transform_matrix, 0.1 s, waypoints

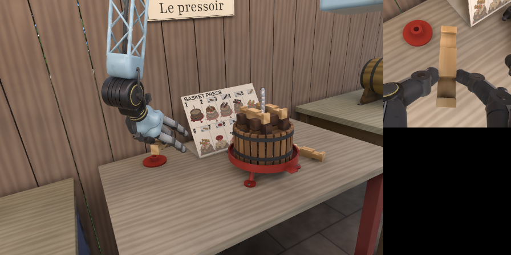R 692 20 193, 23 -59 -77, -93 -36 0, 21, tips 0 -23 175, 30 95 176, 0 21 177, -30 94 176. Camera 120 602 525, 55 -76 -34, -83 -55 -9
matrix: 0.278 -0.932 0.232 0.692 -0.719 -0.362 -0.593 0.020 0.637 -0.002 -0.771 0.193; gripper: 0.021; thumb: 0.000 -0.023 0.175; index: 0.030 0.095 0.176; middle: 0.000 0.021 0.177; ring: -0.030 0.094 0.176

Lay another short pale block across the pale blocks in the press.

matrix: 0.135 -0.985 0.108 0.629 -0.755 -0.172 -0.632 -0.004 0.641 0.004 -0.767 0.235; gripper: 0.007; thumb: 0.000 0.003 0.162; middle: 0.000 -0.020 0.155
